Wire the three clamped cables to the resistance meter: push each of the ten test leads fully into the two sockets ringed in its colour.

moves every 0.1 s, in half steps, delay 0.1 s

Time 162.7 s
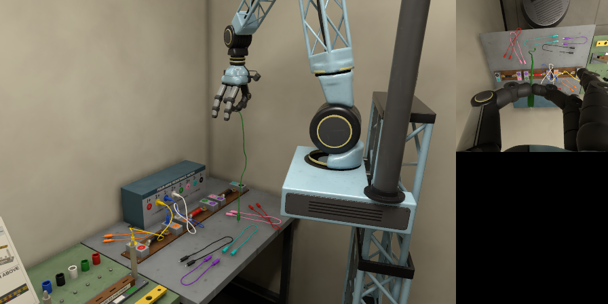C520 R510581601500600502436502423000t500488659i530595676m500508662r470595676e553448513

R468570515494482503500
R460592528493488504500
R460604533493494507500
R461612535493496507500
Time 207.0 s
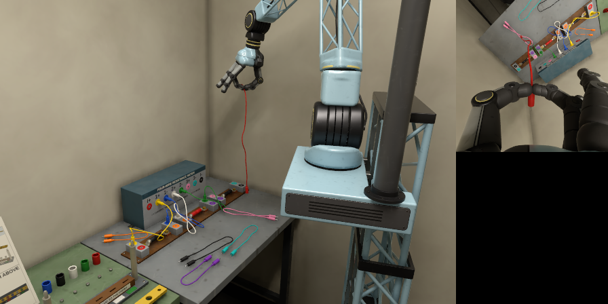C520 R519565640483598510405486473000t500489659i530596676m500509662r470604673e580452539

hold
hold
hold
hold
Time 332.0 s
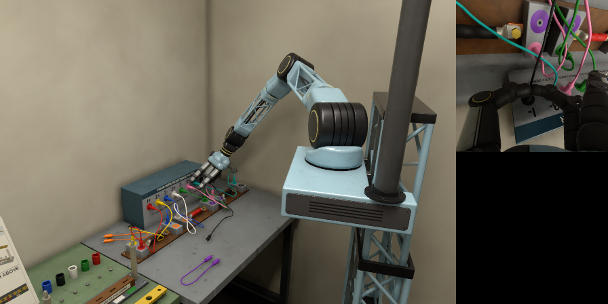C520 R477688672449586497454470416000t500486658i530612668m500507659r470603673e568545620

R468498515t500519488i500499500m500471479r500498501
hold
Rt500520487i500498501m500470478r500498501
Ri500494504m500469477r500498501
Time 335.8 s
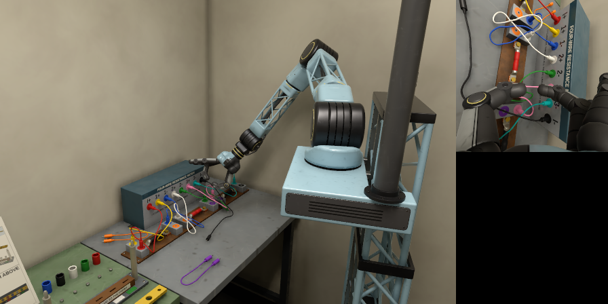C520 R481674637431571488433442546019t500478657i530625657m500520660r470622659e590532616

R503498444436564483500
R503498444436564480500e441454486
R503500444437564478500
R501500445439564474500
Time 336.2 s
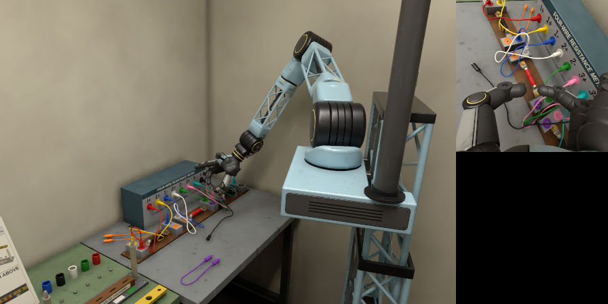C520 R482673626433573486457477588019t500478657i530625657m500520660r470622659e583524614

R503502446442564472500
R501504448446564470500
R501508450451564469500
R501510453455562468500
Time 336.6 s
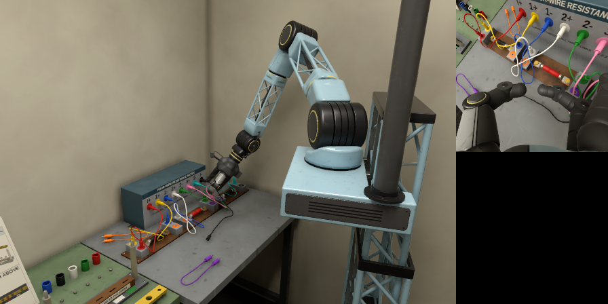C520 R482674615440578484504522597019t500478657i530625657m500520660r470622659e567515609

R499512455461558468500
R499512457465556470500
R501516459469554469500
R500518465472552469500
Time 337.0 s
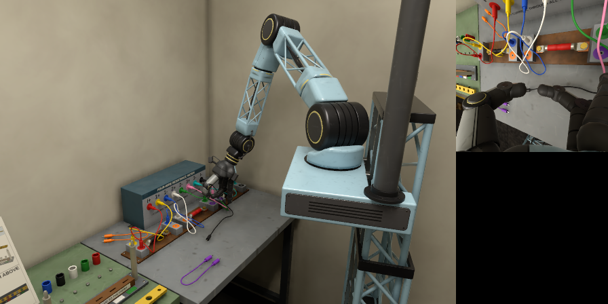C520 R483677604452586483556545570019t500478657i530625657m500520660r470622659e549508602

R499520466477548469500
R500522467482546471500
R500522470483546469500
R500522470486544470500
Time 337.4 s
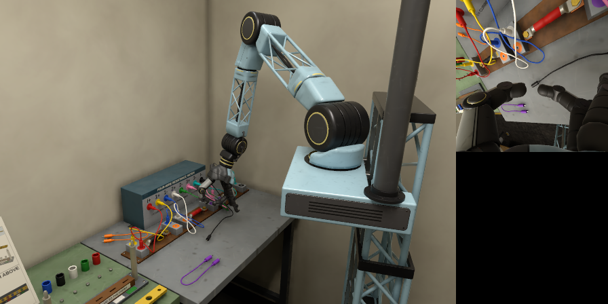C520 R483682597465592483584539537019t500478657i530625657m500520660r470622659e530506594

R497522470490540471500
R499524472491538473500
R500524476493538471500
R498526474493536471500
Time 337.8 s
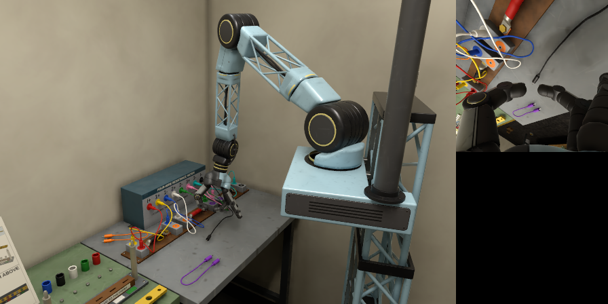C520 R483686591478596483597523506019t500478657i530625657m500520660r470622659e510507582

R497528473497536470500e411528432
R500530473500536470500e423532435
R500532476501532472500e424538434
R498538480501524477500
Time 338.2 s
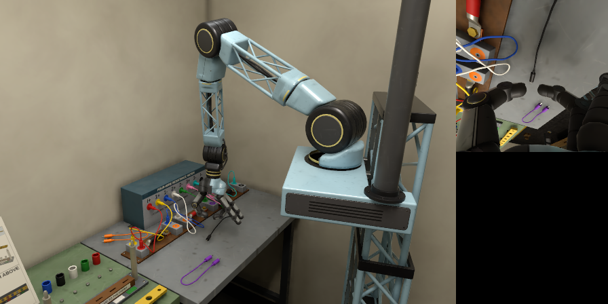C520 R483693586494599484598502480019t500478657i530625657m500520660r470622659e491513568

R498542489502516485500
R503530497
R501510501500502497500
hold
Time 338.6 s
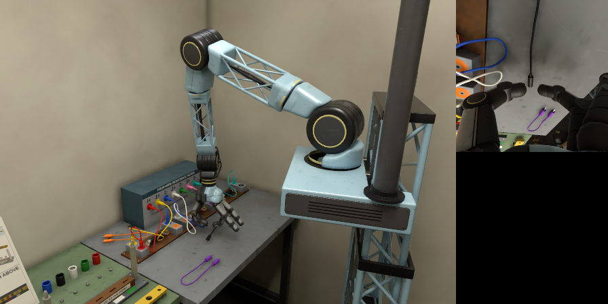C520 R483700584502599485595493470019t500478657i530625657m500520660r470622659e480521559

hold
hold
hold
hold
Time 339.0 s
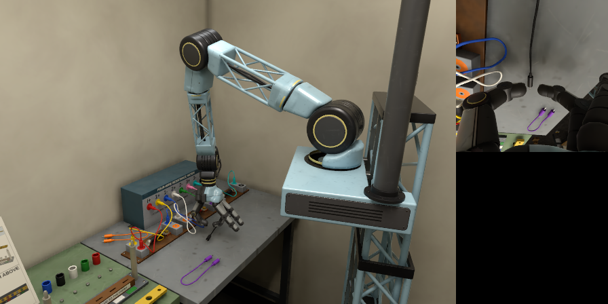C520 R483700584503599484595493470019t500478657i530625657m500520660r470622659e480522559

hold
R501518501
R503538503
R503548503
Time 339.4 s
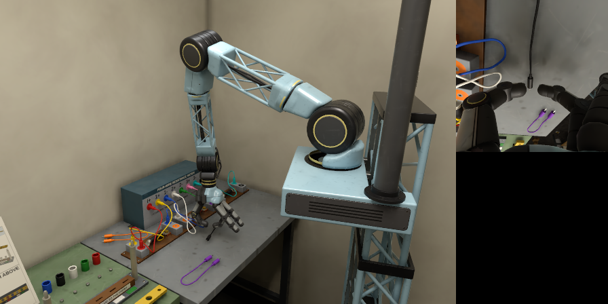C520 R483701584503599485595493470019t500478657i530625657m500520660r470622659e479523559

R501546501501500501500
R501538501
R501528501
R499514501
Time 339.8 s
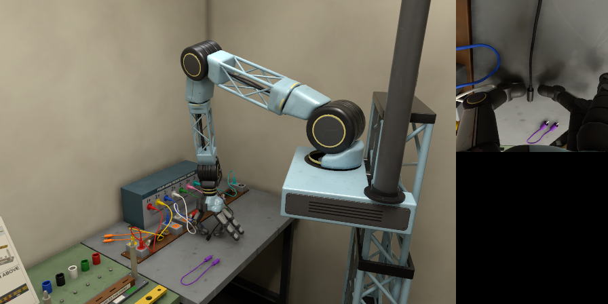C520 R483711584502599485595493470019t500478657i530625657m500520660r470622659e479531565

hold
Rt500499501
Rt500500501m500499500r500503497
Rt500504501m500495500
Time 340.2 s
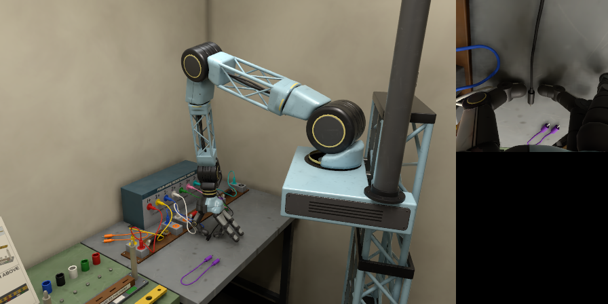C520 R483712584502599485595494470019t500478657i530625657m500520660r470622659e480532566

hold
R501502499m500495500r500503497
Rt500503500m500495500
Rt500503500m500495500
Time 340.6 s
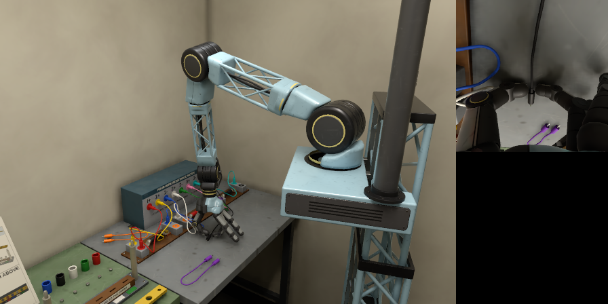C520 R483712584502599485595494470011t500482657i530625657m500516660r470621660e480532566

Rm500495500
Rt500503500m500495500
Rt500503501m500495500
Rt500500501m500499500
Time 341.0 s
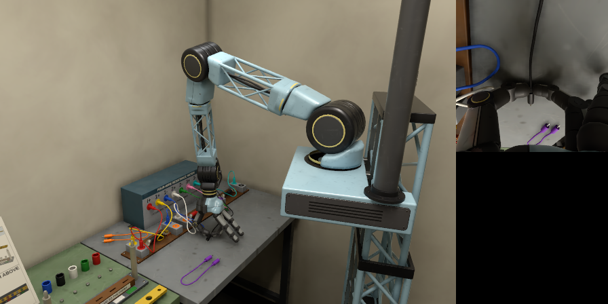C520 R483712584502599485595494470002t500484657i530625657m500510660r470621660e480532566

Rt500506497i500497503m500489494r500502498
Rt500504498i500494505m500493496r500500499
R501500499t500503499i500494505m500495498
R500490500m500495498r500501499
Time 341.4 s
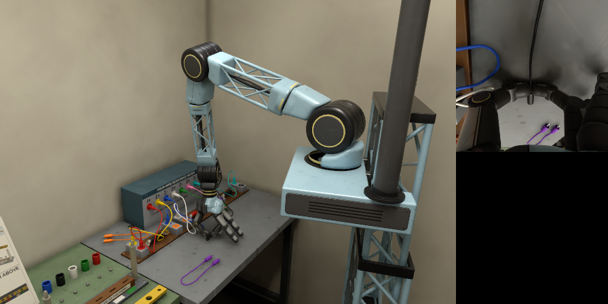C520 R483712584502599485595494470000t500485657i530621660m500508660r470618663e480532566

R500478500i500498502
R500464500
R500458500i500498501
R500470500i500499501r500503497
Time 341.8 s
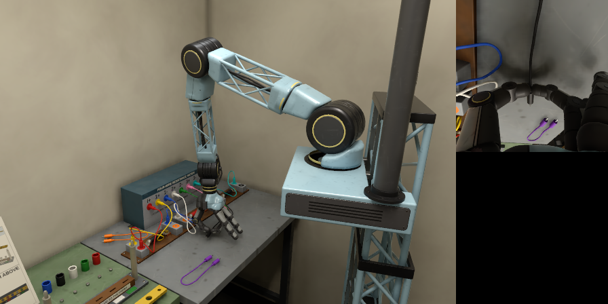C520 R483707584502599485595494470000t500485658i530618662m500508660r470617664e480528564

Ri500499501r500503498
Ri500498501
Ri500501499
hold
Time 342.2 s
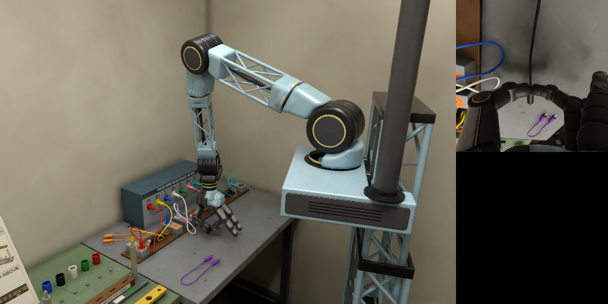C520 R483704584502599485595493470000t500485658i530617664m500508660r470616664e480525562

Ri500499501r500502498
R500496503
R502472509
R506448519500498500500i500499500
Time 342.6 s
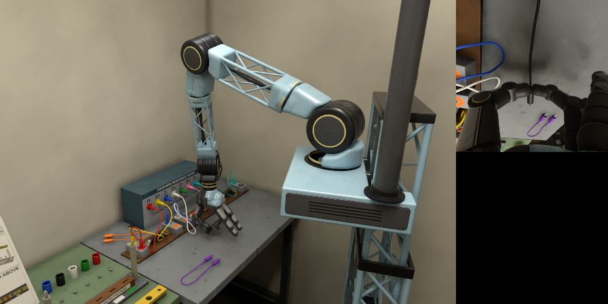C520 R484703585502599485595493470000t500485658i530616665m500508660r470615665e480525562

R516434548500496500500
R527434578500494500500
R532436598499492501500
R536442605499490501500
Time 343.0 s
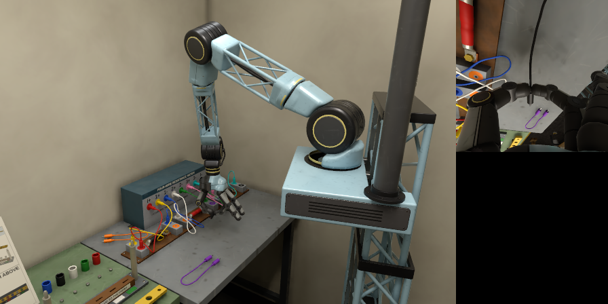C520 R488690597502599485596494473000t500485658i530615664m500508660r470615666e483517560

R537452609499488501500r500505496
R537464612501488501500i500501500
R538480614504488502500
R540490612511490501500i500501499
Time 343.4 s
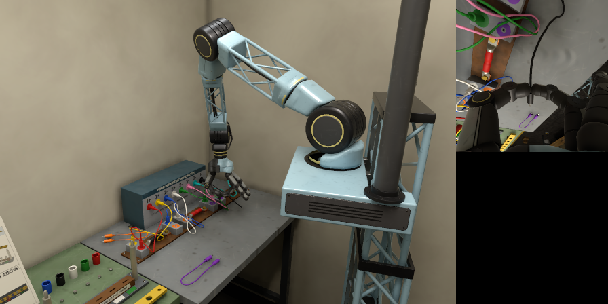C520 R495680620502599486598495481000t500485658i530616664m500508660r470617664e490514567

R536496602526490498500r500503497
R531500588541492498500i500501499r500503497
R527500575550492498500
R526500568551494497500
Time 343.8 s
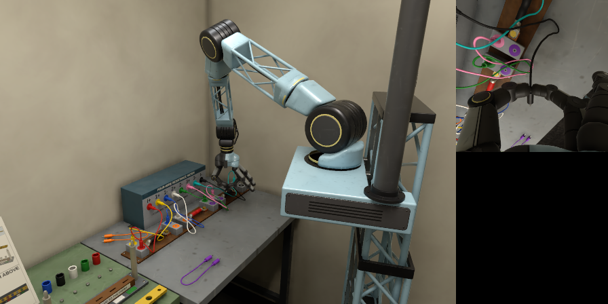C520 R503680641503600506599497488000t500485658i530617663m500508660r470616665e495515574

R524502559548496497500
R520504546544498495500
R519500545543500496500
R518498546545500497500e568504557
